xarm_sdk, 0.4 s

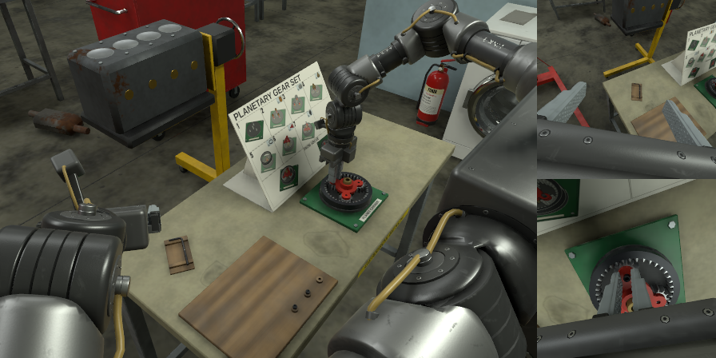R 535 -269 69, 0 0 -100, 3 -100 0, 14. L 491 382 403, 72 -40 -56, -53 -84 -8, 110. Base. Camera 45 527 821, 53 -56 -64, -72 -69 1
right.set_servo_cartesian([535.4, -269.4, 69.5, 179.8, 0.1, 1.8])
right.set_gripper_position(111)
left.set_servo_cartesian([491.1, 382.5, 403.3, -171.6, -55.3, -39.1])
left.set_gripper_position(850)
base.move(0.0, 0.0, 0.0)

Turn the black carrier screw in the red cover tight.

right.set_servo_cartesian([535.2, -270.1, 69.6, 179.8, 0.1, 49.8])
left.set_servo_cartesian([491.0, 382.3, 403.1, -171.6, -55.3, -39.1])
base.move(0.2, 0.0, 0.0)
